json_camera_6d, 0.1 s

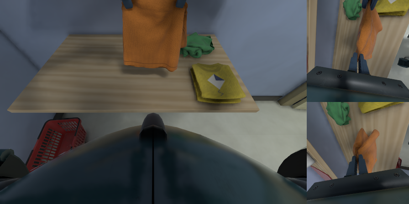R 70 -265 306, -17 9 98, 1 100 -9, 7. L -65 -262 304, 19 9 98, -1 100 -9, 6. Base. Head 0 55. Camera 1182, 0 -57 -82
{"right": {"position": [0.070, -0.265, 0.306], "rotation": [0.985, 0.003, 0.173, 0.012, 0.996, -0.088], "gripper": 0.007}, "left": {"position": [-0.065, -0.262, 0.304], "rotation": [0.982, -0.008, -0.189, -0.009, 0.996, -0.090], "gripper": 0.006}, "base": [0.000, 0.000, 0.000], "head": [-0.002, 0.961]}

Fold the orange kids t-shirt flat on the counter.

{"right": {"position": [0.071, -0.265, 0.305], "rotation": [0.985, 0.003, 0.173, 0.012, 0.996, -0.088], "gripper": 0.006}, "left": {"position": [-0.065, -0.262, 0.304], "rotation": [0.982, -0.008, -0.189, -0.009, 0.996, -0.090], "gripper": 0.006}, "base": [0.000, 0.034, 0.000], "head": [-0.001, 0.960]}
